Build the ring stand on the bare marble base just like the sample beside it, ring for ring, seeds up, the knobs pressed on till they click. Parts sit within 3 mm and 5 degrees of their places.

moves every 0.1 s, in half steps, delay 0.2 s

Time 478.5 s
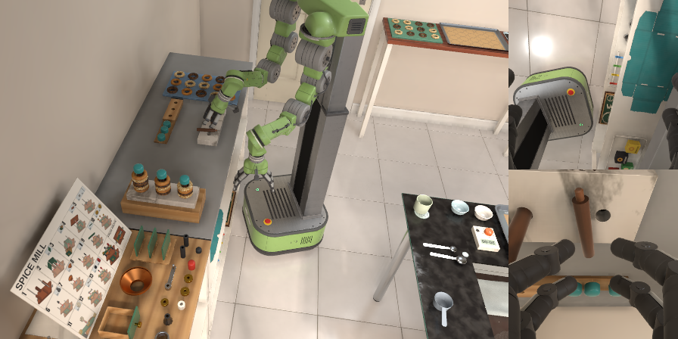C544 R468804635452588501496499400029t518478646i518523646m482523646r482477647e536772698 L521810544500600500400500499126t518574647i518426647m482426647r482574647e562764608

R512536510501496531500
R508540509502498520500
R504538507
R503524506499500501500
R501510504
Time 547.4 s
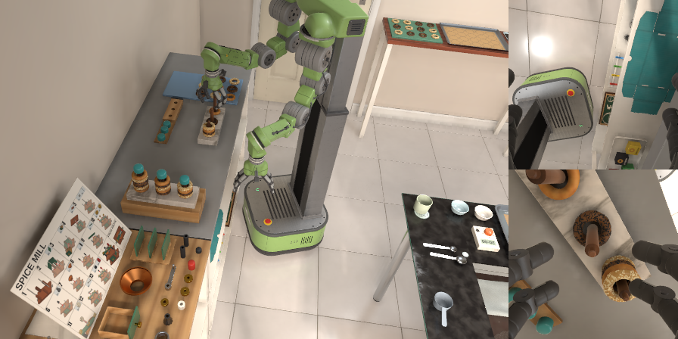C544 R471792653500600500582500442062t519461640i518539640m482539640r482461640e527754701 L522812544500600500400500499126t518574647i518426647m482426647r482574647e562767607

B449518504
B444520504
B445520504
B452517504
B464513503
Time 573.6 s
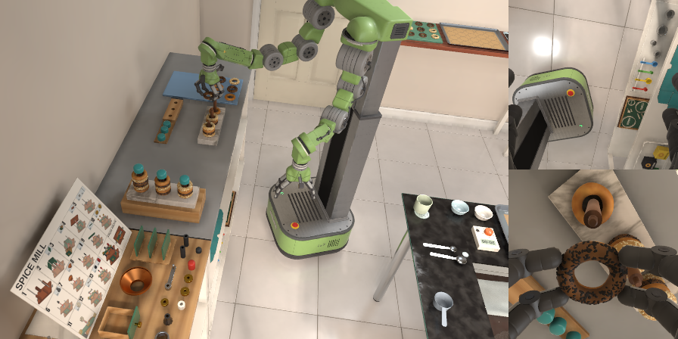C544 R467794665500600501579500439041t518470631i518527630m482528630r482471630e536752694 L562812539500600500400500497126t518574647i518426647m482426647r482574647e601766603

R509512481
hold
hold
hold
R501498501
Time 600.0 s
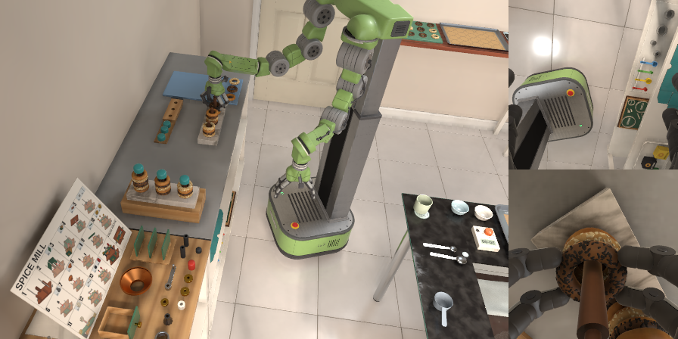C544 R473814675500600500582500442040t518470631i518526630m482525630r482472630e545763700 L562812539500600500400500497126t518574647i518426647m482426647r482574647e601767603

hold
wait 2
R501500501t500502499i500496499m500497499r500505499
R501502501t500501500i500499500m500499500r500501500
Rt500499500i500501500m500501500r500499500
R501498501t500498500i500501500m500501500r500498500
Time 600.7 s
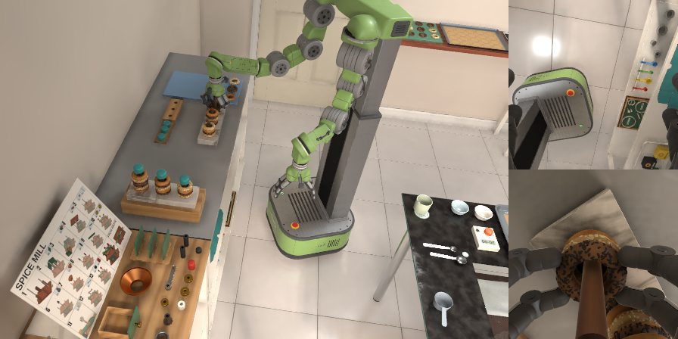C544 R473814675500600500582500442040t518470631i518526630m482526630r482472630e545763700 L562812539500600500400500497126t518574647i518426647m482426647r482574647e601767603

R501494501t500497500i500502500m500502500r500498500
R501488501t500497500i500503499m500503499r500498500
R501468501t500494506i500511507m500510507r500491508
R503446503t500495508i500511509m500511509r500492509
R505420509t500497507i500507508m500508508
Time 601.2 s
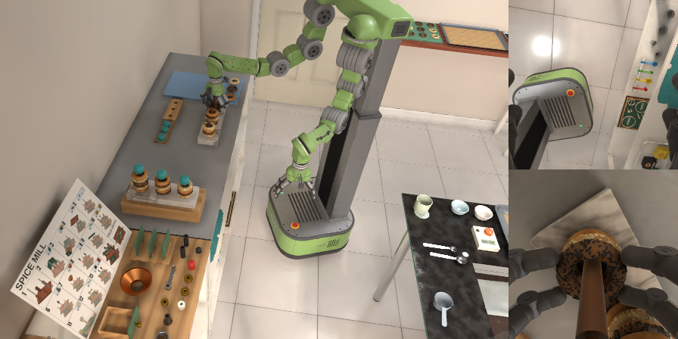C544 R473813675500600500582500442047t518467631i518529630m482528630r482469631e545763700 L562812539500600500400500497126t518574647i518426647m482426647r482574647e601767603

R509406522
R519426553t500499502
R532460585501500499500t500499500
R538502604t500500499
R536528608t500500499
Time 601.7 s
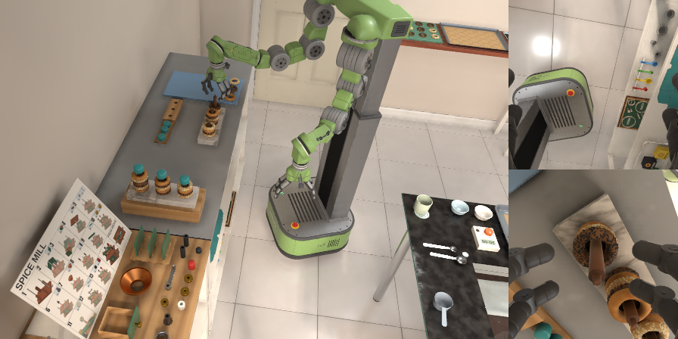C544 R474795679499600499582501442062t518462640i518539640m482539640r482461640e545755702 L562812539500600500400500497126t518574647i518426647m482426647r482574647e601767603

R536548605t500500501
R534556599t500500501
R534560599
R534558596
R534556596
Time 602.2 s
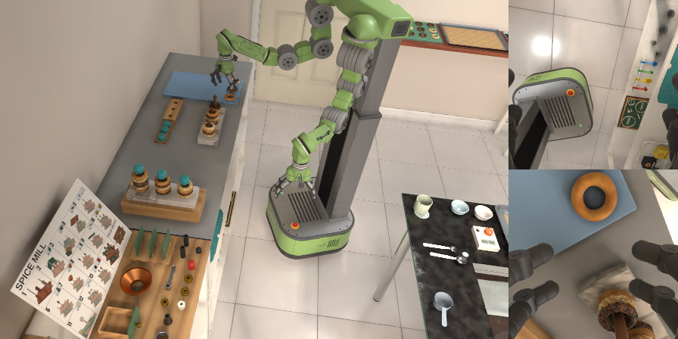C544 R483802705500600500582500442062t518461640i518539640m482539640r482461640e557761712 L562812539500600500400500497126t518574647i518426647m482426647r482574647e601767603

R531552591
R528544575
R519530553
R511516527
hold
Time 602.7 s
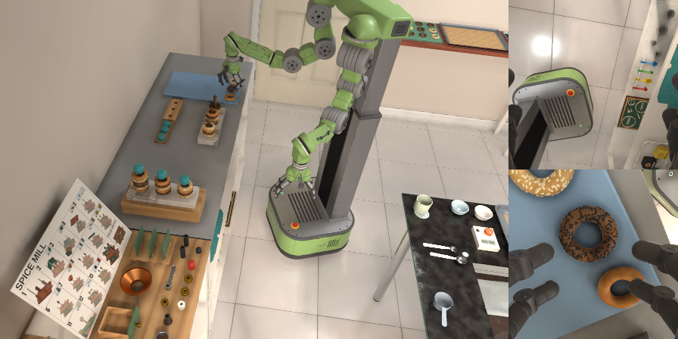C544 R490816728500600499582500442062t518461640i518539640m482539640r482461640e565767718 L562812539500600500400500497126t518574647i518426647m482426647r482574647e601767603

hold
hold
hold
R501514499t500502497i500497496m500497496r500503496
R501528499t500505492i500495493m500495493r500505493
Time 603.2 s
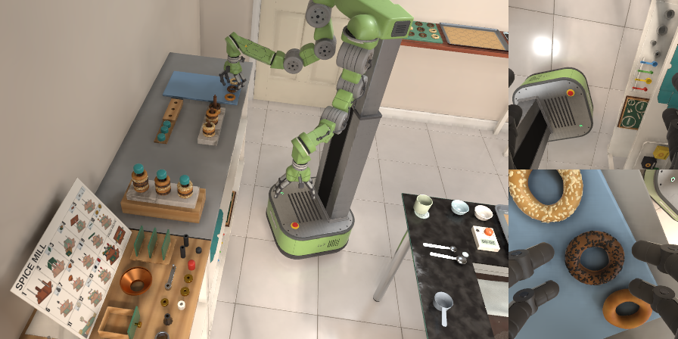C544 R491818732500600500582500442062t518461640i518539640m482539640r482461640e566768718 L562812539500600500400500497126t518574647i518426647m482426647r482574647e601767603

R501532499t500504493i500496493m500495493r500505493
R501524501i500496494m500496494r500505495
R501516501t500501499i500496497m500495497r500505497
R503510500t500501499i500495499m500495499r500504499
Rt500502498r500504499
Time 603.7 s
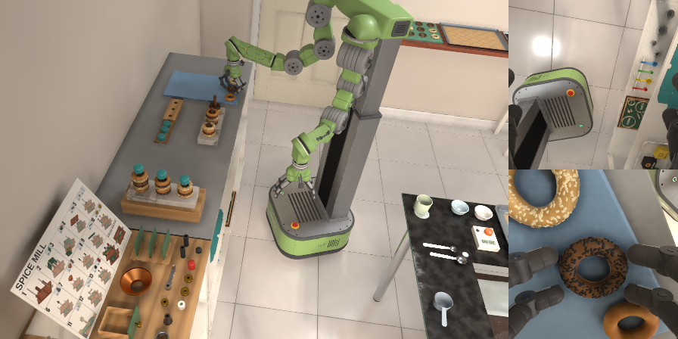C544 R491824731500600500582500442051t518466633i518533632m482533632r482467632e567770718 L562812539500600500400500497126t518574647i518426647m482426647r482574647e601767603

R503502500t500503499i500495500m500495500r500505500
Rt500504499i500499500m500494500r500501500
Rt500500501m500499500
Rt500501500i500495498m500496498r500504498
R501498501t500504499i500492497m500493497r500509497
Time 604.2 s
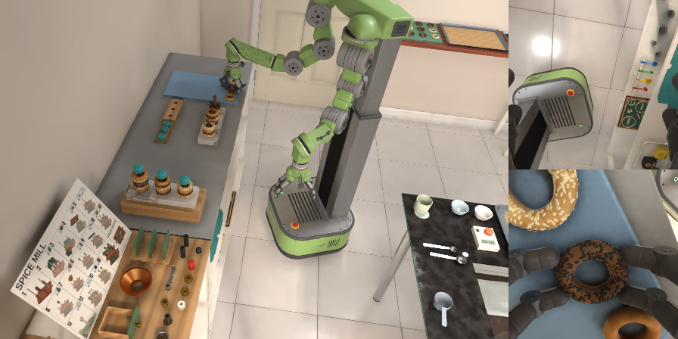C544 R491825731500600500582500442044t518469631i518528631m482527631r482471631e567771718 L562812539500600500400500497126t518574647i518426647m482426647r482574647e601767603

R501484499t500506498i500490496m500491496r500510496
R499468493
R493448477i500492497
R485436457
R479436435r500509497
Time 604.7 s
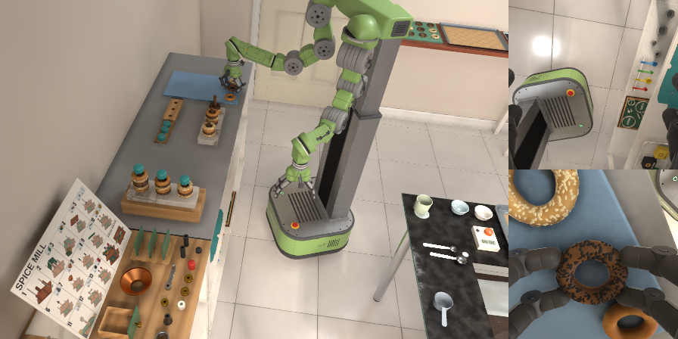C544 R491822731500600500582500442041t518469631i518527630m482526630r482472630e567770718 L562812539500600500400500497126t518574647i518426647m482426647r482574647e601767603

R474442421
R471446415
R470446414
R473448414
R473448414
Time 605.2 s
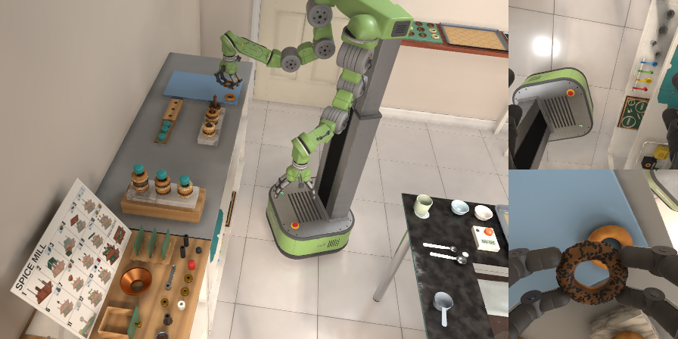C544 R486807714500600501582501442041t518470631i518527630m482526630r482472630e560764714 L562812539500600500400500497126t518574647i518426647m482426647r482574647e601767603

R470452411e459458470 Le500502500
R469460409
R470472408
R471484412
R476490430
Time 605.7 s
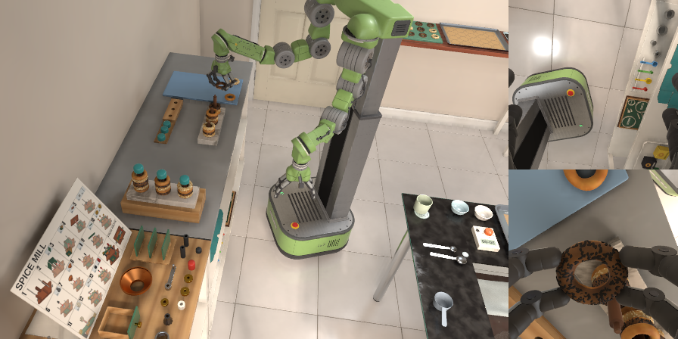C544 R478795691500600501582500442041t518470631i518527630m482526630r482472630e550755707 L562812539500600500400500497126t518574647i518426647m482426647r482574647e601767603

R485494451
R494498476
hold
hold
hold
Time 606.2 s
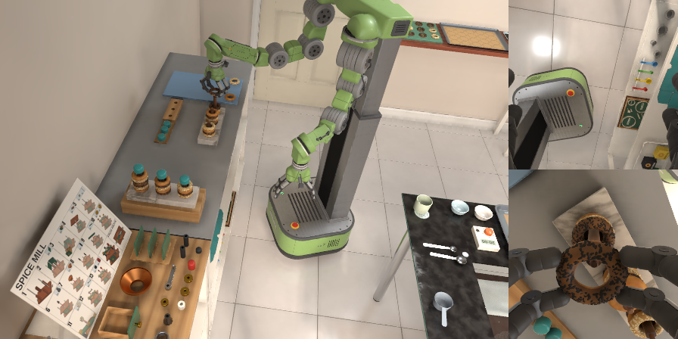C544 R472793675500600501582500442041t518470631i518527630m482526630r482472630e542752699 L562812539500600500400500497126t518574647i518426647m482426647r482574647e601767603

hold
hold
R500500503
R501500504
hold
hold
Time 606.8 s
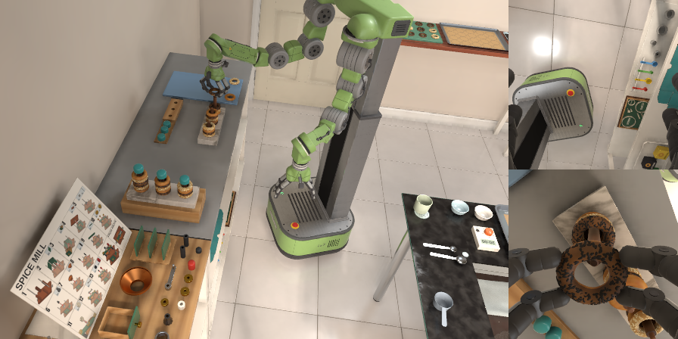C544 R472793675500600500582500442041t518470631i518527630m482526630r482472630e542752699 L562812539500600500400500497126t518574647i518426647m482426647r482574647e601767603

Rt500505498i500492498m500493498
hold
R503510500
R504530499
R504554499
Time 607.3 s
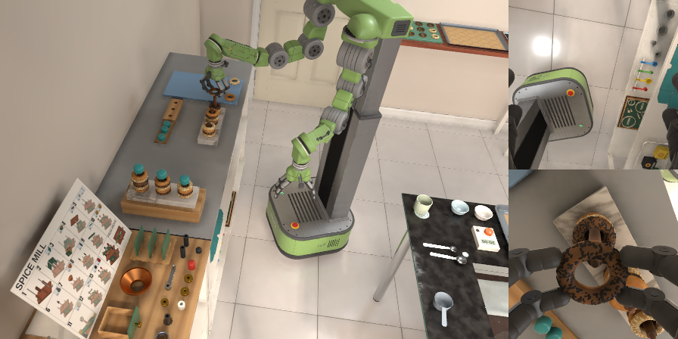C544 R472793675500600500582500442041t518470631i518527630m482526630r482473630e542752700 L562812539500600500400500497126t518574647i518426647m482426647r482574647e601767603

R503570500
R503570503
R503554503
R501530501
R503512500
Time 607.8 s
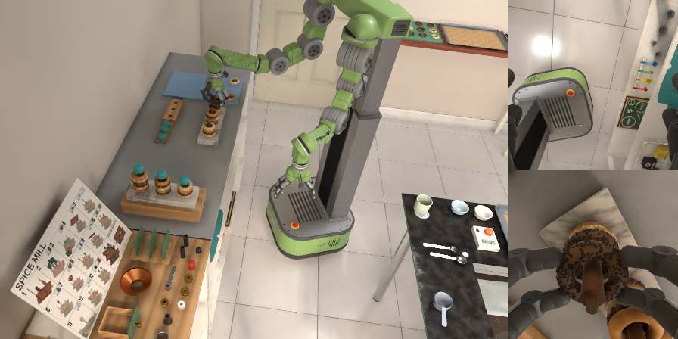C544 R473808675500600500582500442041t518470631i518527630m482526630r482473630e544760700 L562812539500600500400500497126t518574647i518426647m482426647r482574647e601767603

hold
hold
hold
R500500503t500502499i500496499m500496499r500505499
Rt500501500i500499500m500499500r500501500
R503500503t500499500i500501500m500501500r500499500
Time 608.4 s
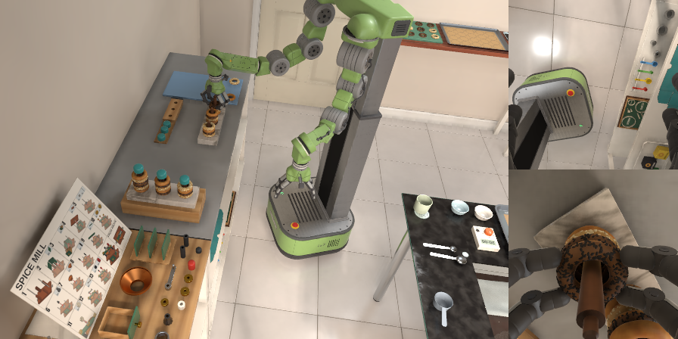C544 R473811675500600500582500442041t518470631i518527630m482526630r482473630e545762700 L562812539500600500400500497126t518574647i518426647m482426647r482574647e601767603

Rt500498500i500501500m500501500r500498500
R501494501t500498500i500502500m500502500r500498500
R501486501t500497501i500503500m500503500r500497500
R501468501t500493506i500510507m500511507r500491508
R504448504t500494508i500509509m500510509r500491509
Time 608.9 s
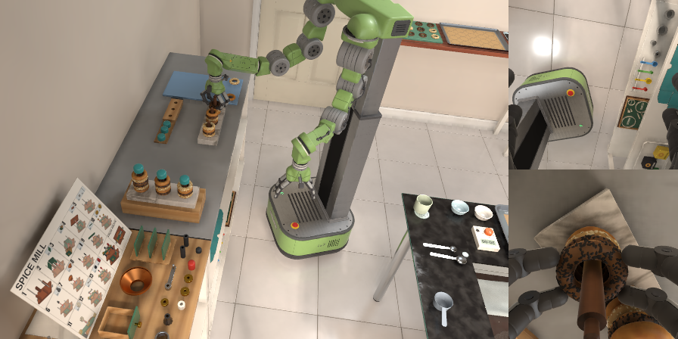C544 R473811675500600500582500442046t518468631i518529631m482528631r482470631e545762700 L562812539500600500400500497126t518574647i518426647m482426647r482574647e601767603

R508424520t500497506r500494507
R514416542
R521442573
R528482599
R533516613
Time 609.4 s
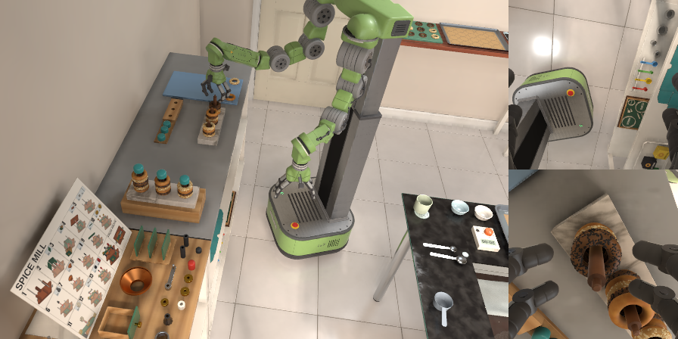C544 R474797679499600500582501442062t518461639i518539640m482539640r482461639e545756702 L562812539500600500400500497126t518574647i518426647m482426647r482574647e601767603

R533530613
R533540611
R532544609
R530546608
R530544608
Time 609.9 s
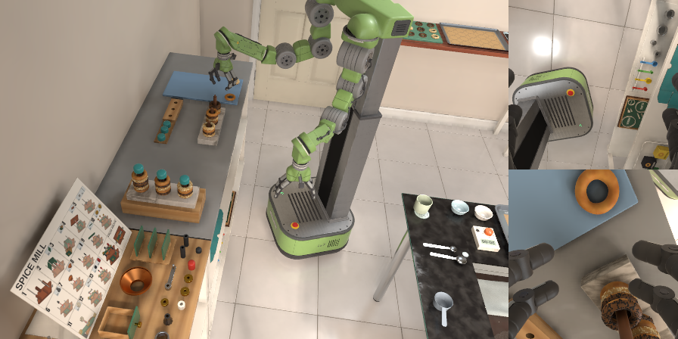C544 R481799705500600500582500442062t518462639i518539640m482539640r482461640e555758712 L562812539500600500400500497126t518574647i518426647m482426647r482574647e601767603

R532544606e527512524 Le500502500
R533544608
R532542606
R529540600
R523532582
